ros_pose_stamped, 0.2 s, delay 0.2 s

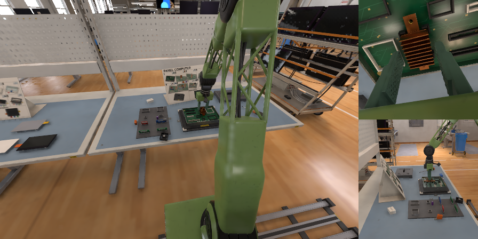R 719 -113 70, 0 0 -100, -1 100 0, 49. Base. Camera 23 181 618, 74 -12 -67, -16 -99 0
pose: {position: {x: 0.7190, y: -0.1131, z: 0.0701}, orientation: {x: 0.003, y: -1.000, z: 0.000, w: 0.000}}
gripper: {position: 0.0494}
base: {forward: 0.0000, left: 0.0000, turn_left: 0.000}

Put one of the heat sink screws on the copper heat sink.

pose: {position: {x: 0.7183, y: -0.1130, z: 0.1040}, orientation: {x: 0.003, y: -1.000, z: 0.000, w: 0.000}}
